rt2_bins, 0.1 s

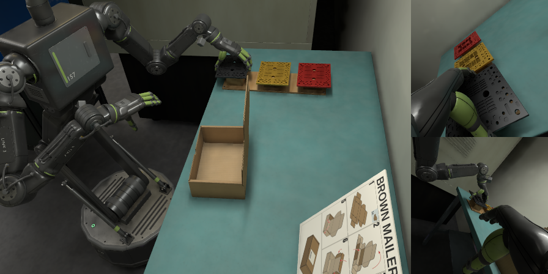R 315 20 967, 10 46 -88, 17 86 47, 96, tips 15 -12 123, 21 101 126, 4 106 125, -12 106 121, -28 104 102. L 439 445 912, 10 -3 -100, -95 -30 -8, 96, tips 15 23 117, 22 -113 119, 4 -111 121, -12 -113 117, -28 -110 98. Base. Camera 1015 -592 1690, -43 58 -69, 86 50 -11

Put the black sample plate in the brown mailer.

0 128 127 128 128 128 128 0 128 128 128 128 128 128 128 128 128 128 128 128 128 128 128 130 124 139 129 128 128 0 128 128 128 128 128 128 128 128 128 128 128 128 128 128 128 128 128 128
